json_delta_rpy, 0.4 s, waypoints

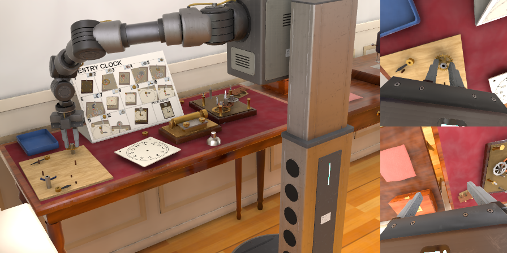R 412 -336 228, 0 0 -100, 0 100 0, 110. L 454 637 49, 0 0 -100, -50 -87 0, 26. Base. Camera -1063 1053 738, 79 -48 -39, -54 -84 -5

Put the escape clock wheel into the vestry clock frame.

{"right": {"position": {"x": 0.5, "y": 0.7, "z": -0.4}}, "left": {"position": {"x": 0.0, "y": 0.1, "z": 3.3}, "rotation": {"roll": 0.3, "pitch": -0.2, "yaw": -0.6}, "grip": 0.00}, "base": {"forward": 0.1, "left": 0.0, "turn_left": 0.0}}
